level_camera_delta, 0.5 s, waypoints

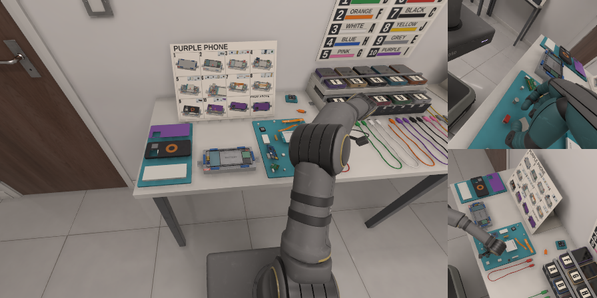R 285 520 412, 4 98 -17, -100 4 -3, 11, tips 15 23 91, 14 56 92, 5 36 62. Base. Head -5 48. Camera 556, 0 74 67, 100 0 0

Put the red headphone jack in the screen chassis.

R499520492500501500501t499500500i500500500m500500500 B500500500 E499500
